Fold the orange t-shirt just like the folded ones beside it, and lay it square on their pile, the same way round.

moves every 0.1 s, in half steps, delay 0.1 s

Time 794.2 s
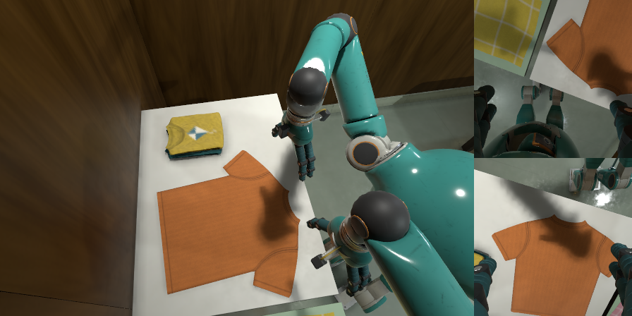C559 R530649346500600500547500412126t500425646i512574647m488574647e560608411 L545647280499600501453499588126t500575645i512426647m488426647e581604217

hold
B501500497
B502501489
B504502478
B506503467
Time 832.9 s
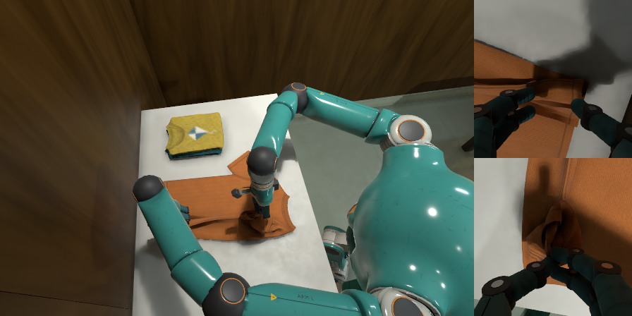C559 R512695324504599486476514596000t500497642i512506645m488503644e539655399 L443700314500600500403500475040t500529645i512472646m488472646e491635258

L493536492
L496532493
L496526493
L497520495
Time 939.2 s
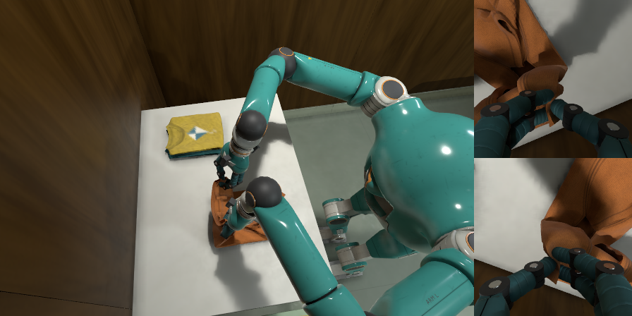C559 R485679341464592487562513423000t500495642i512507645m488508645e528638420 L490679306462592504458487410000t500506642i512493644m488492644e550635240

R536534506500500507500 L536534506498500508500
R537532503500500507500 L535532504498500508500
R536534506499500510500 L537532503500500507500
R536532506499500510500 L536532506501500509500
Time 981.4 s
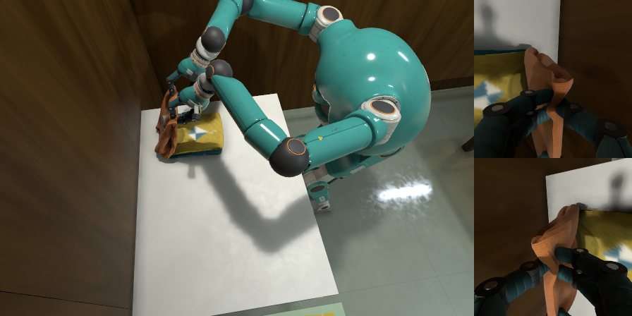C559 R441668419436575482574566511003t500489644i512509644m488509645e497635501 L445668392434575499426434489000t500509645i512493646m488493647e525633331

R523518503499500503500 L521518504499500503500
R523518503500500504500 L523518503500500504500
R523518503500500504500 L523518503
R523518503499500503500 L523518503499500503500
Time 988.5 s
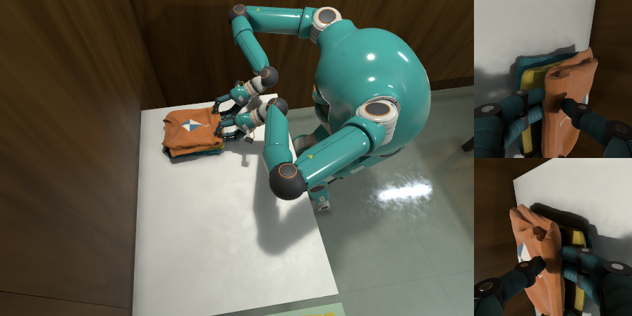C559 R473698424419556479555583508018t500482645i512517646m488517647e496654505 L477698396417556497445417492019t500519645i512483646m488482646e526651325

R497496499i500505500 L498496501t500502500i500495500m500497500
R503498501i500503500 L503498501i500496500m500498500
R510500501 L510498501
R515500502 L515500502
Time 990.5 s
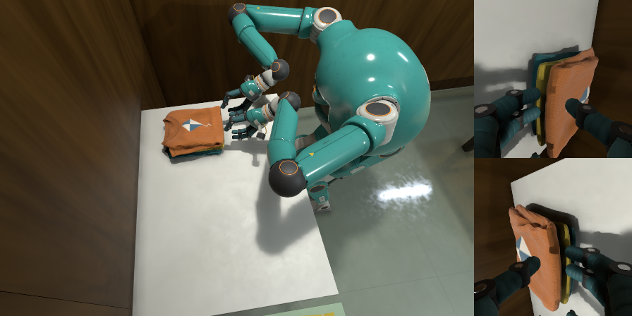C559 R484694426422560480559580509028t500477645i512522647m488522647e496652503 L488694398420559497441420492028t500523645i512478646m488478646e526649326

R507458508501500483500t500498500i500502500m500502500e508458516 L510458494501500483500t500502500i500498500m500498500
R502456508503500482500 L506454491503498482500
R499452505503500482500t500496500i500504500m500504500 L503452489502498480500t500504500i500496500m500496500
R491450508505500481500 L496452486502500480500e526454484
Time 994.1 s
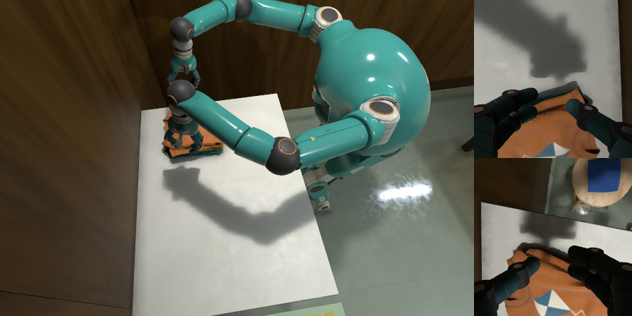C559 R442683441485599498592514537026t500479644i512523646m488523646e496641500 L449683372485599498402485510027t500521644i512477645m488477645e522638336

R471556499502500492500t500495502i500502501m500502501 L465556493502500492500t500505502i500498501m500499501
R477554500502500492500 L472554496501500490500i500499501
R481550500502500492500 L478550499500500493500
R487546498501500495500 L486544504500500496500
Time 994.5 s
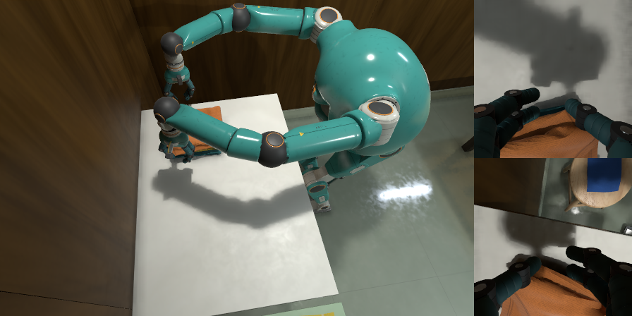C559 R436696441494600499592506538030t500476645i512523646m488523646e494648491 L442696370493600499401493510030t500524645i512476646m488477646e516646347

R494538494501500497500 L493538504
R500528496 L499528505
R501522495 L500520504500500500500
R502516496 L500516504
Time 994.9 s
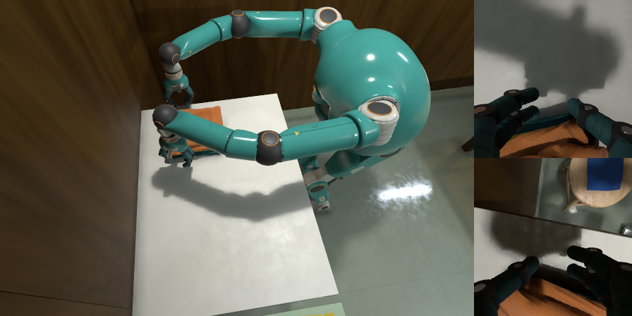C559 R435703440495600500592505538031t500476645i512524646m488523646e494651489 L441703371494600499401494510031t500525645i512476646m488477646e515648349

R501510497 L499512503
hold
hold
hold
R503500498 L504498502
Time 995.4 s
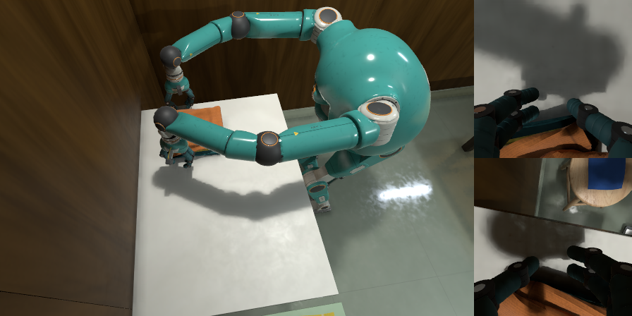C559 R435705440495600500592505538031t500476645i512524646m488523646e494652489 L441705372495600499401495510031t500525645i512476646m488477646e515650349

R507498496 L507498508
R509498495 L511498510
R509496492 L512498512
R509496488 L512496512
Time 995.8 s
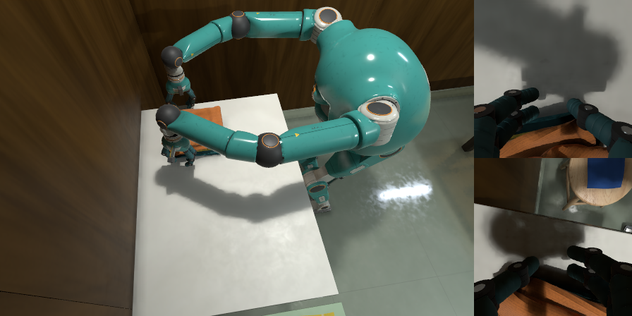C559 R437704438495600500592505538031t500476645i512524646m488523646e494652490 L443704374494600499401495511031t500525645i512476646m488477646e515649347

R508496486 L507496512
R507498484 L502498511
R504500484 L498498513
R501500483 L498498513
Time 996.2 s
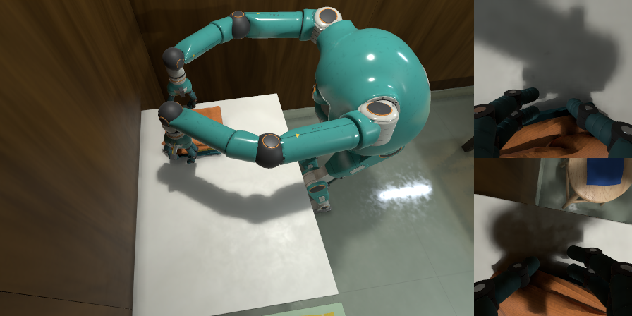C559 R438704436495600500592505538031t500476645i512524646m488523646e494651489 L444704376494600499401495510031t500525645i512476646m488477646e516649347

R501498483 L497500511
R502498485 L498500508
R501498486 L499498510
R501496486 L498496513
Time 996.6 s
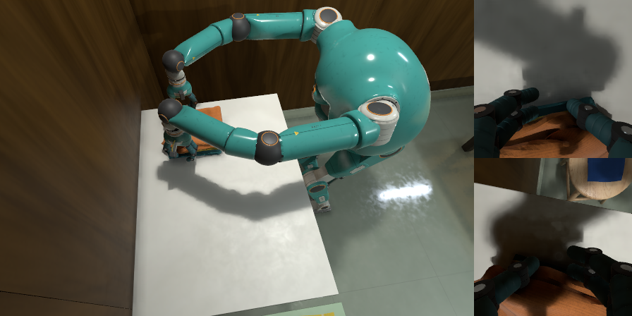C559 R438703432495600500592505538031t500476645i512524646m488523646e494651485 L443703378495600499401495510031t500524645i512476646m488477646e515649349

R502494487t500499500 L499494514t500501500
R503494486 L499492517
R503494486497498499500t500497500 L499494514
R503496486 L498498513t500503501
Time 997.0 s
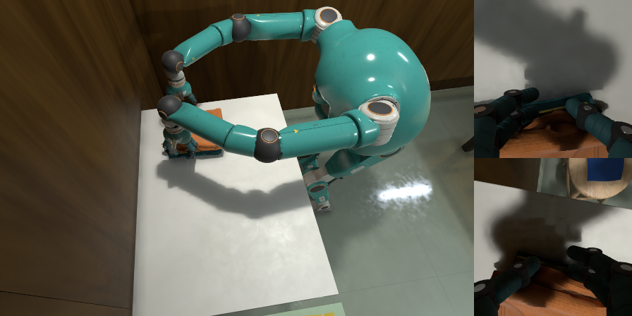C559 R438702431495600500593505537030t500477645i512524646m488523646e494651483 L443702379495600498401495510030t500523645i512476646m488476646e514648351

R503498486t500497501
Rt500496501 L500500512t500504501
L499500510
Rt500495501 Lt500504501
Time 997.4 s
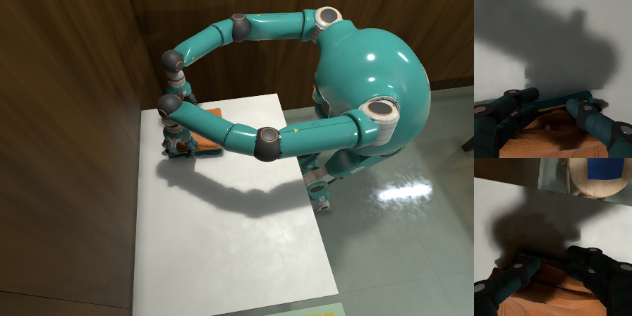C559 R439701430495600500593505537030t500477645i512524646m488523646e494650483 L443702380495600498401495510030t500524645i512476646m488476646e514648351

hold
Rt500495501 Lt500504501
R501502495t500495502 Lt500505501
L499502505502500499500m500500501
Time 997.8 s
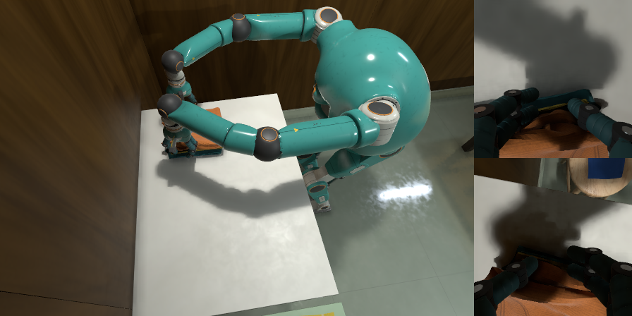C559 R439701430495600499592505538033t500474645i512524646m488524646e494650482 L443701380495600499401495510033t500526646i512476646m488476646e514648351

Rt500502500i500498500m500498500 Lt500502501
Rt500508498i500495499m500495499 Lt500501500
R500504500t500511496i500493498m500493498 L499504503t500495499i500502500m500502500
R499502503t500509498i500495499 L500504500t500492498i500504499m500504499
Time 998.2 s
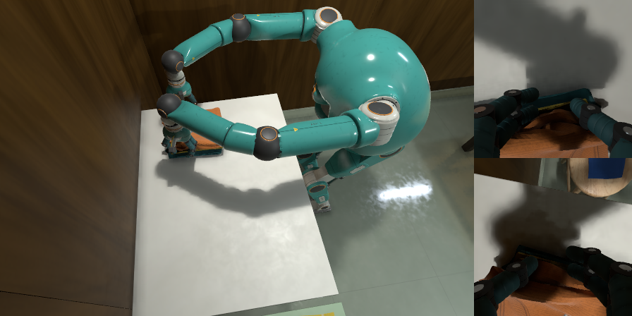C559 R439701429495600499592505538026t500478644i512520646m488522646e494650482 L443701380495600499401495510034t500528646i512476646m488476647e514648352

R497502507t500504500m500496500 L500502496
R495500510t500497501i500502501m500501501 L499500491t500496499
R495496515t500495502 L499498487i500501500
R496494516t500496501i500502501m500501501 L499494487t500502501i500499501m500499500
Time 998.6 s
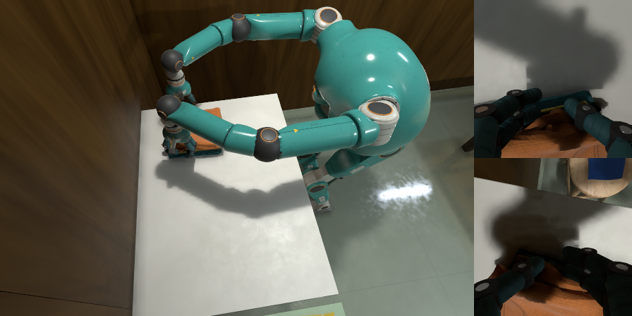C559 R438702431495600499592505538021t500481644i512519645m488519646e494650483 L443701379495600499401495510025t500521644i512480645m488479646e514648351

R497492518 L501492486
R499488517t500497501i500504501m500504501 L504488484
R502484515 L507484484
R503482512499500503500t500499500i500502500m500502500 L506482487499500503500t500501500i500498500m500499500
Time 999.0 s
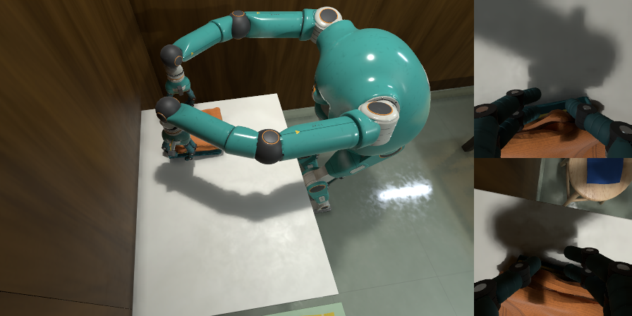C559 R438699435495600499592505538028t500476646i512522647m488522647e494649487 L444699375495600499401495510027t500523645i512479646m488478646e515647348

R505476511500500504500t500496500i500505500m500505500 L510476489499500505500t500505500i500495500m500495500
R506466510499500505500t500499500i500501500m500501500 L513466490499500505500t500502500i500498500m500499500
R510454508500500507500t500493500i500507500m500507500 L516456492499500505500t500507500i500493500m500493500
R511448507500500507500t500498500i500501500m500502500 L519450496500500507500t500502500i500498500m500498500
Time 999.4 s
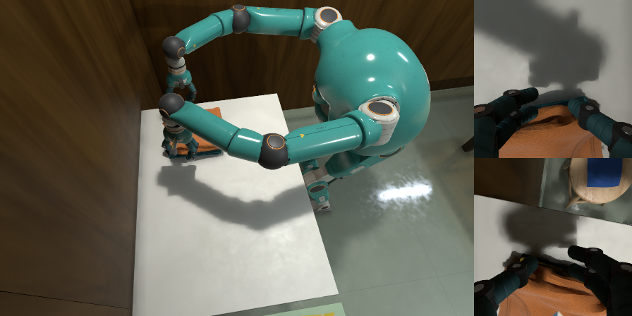C559 R439692437490600499592509538034t500474646i512525647m488525647e495646492 L446692373490600498401491510034t500526645i512475647m488475646e518643342

R512446509499502505500t500492500i500508500m500508500 L520446498500498507500t500508500i500492500m500492500
R515446510497504507500t500498500i500502500m500502500 L521444499500496507500t500502500i500498500m500498500
R519446507495508508500t500492500i500508500m500508500 L524446504502494508500t500508500i500492500m500492500
R524444504495512508500t500498500i500502500m500502500 L527446507505488509500t500502500i500498500m500498500
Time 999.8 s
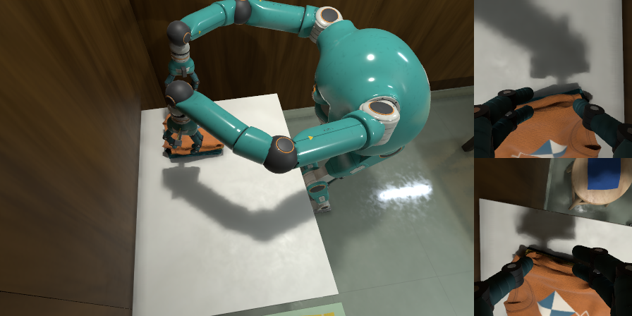C559 R442681439485599497592515536044t500468646i512530647m488530647e496641497 L450681373485599498401485508044t500532646i512470647m488470646e521639337

R531444500495514508500t500492500i500508500m500508500 L533444508505484509500t500508500i500492500m500492500
R537440496492514507500t500498500i500502500m500502500 L538442512502484508500t500502500i500498500m500498500
R539442495492514507500t500492500i500509500m500509500 L540442516502486508500t500508500i500491500m500491500
R537448496494514506500t500499500i500501500m500502500 L538446517504488507500t500501500i500499500m500498500
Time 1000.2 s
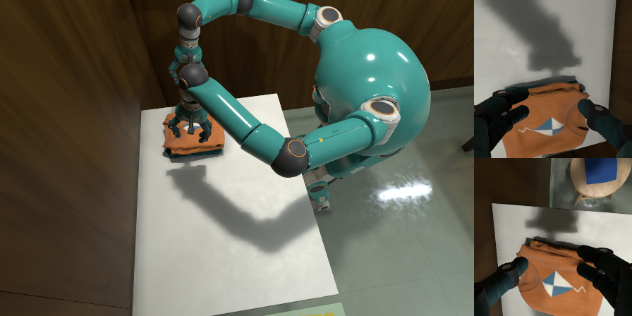C559 R449668439479598494594522525055t500463646i512535647m488535647e497636502 L457668376478598499402478497055t500537646i512465647m488465646e525633332

R535454493496512505500t500492500i500509500m500509500 L534454514504490507500t500508500i500491500m500491500
R531460493498510504500t500499500i500501500m500501500 L529462513503490505500t500501500i500499500m500499500e515476491
R525468494497506502500t500491500i500509500m500509500 L523468512502492503500t500509500i500491500m500491500
R520476498497504502500 L517476509501494502500
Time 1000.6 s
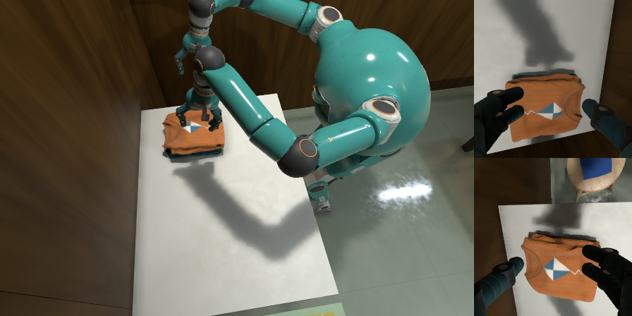C559 R457658437474596493595527516067t500457646i512541647m488542647e499630505 L465658379473596499405473488067t500543646i512458647m488458646e529627329

R511486498498504501500 L510486505t500506500
R504494500 L504494502
hold
L500500500
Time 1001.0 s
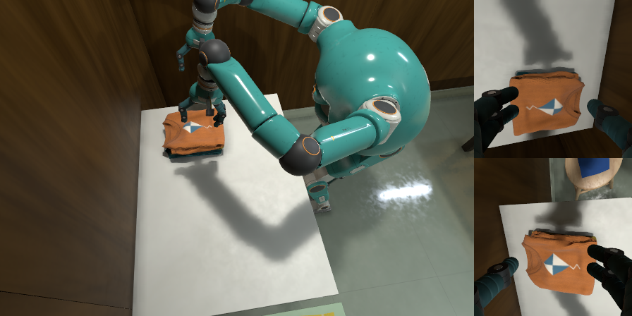C559 R458656437473596493595527514079t500451646i512547647m488547647e500629505 L466656380473596499405473486078t500548646i512453647m488453646e530626329

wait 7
L500500500501500502500
hold
hold
hold
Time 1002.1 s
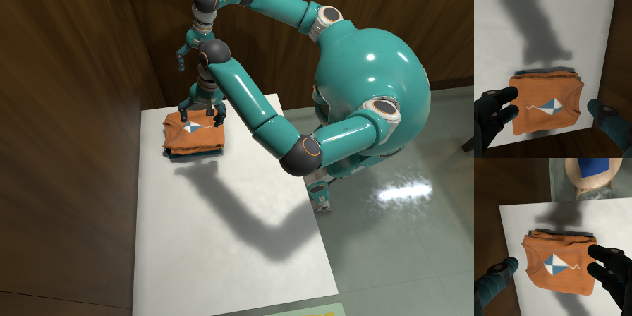C559 R458656437473596493595527514079t500451646i512547647m488547647e500629505 L467656380472596500405472486079t500549646i512453647m488453646e530626328

hold
hold
hold
hold
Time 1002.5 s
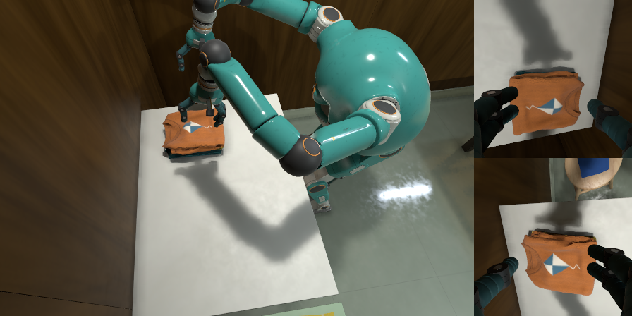C559 R458656437473596493595527514079t500451646i512547647m488547647e500629505 L467656380472596500405472486079t500549646i512453647m488453646e530626328

done
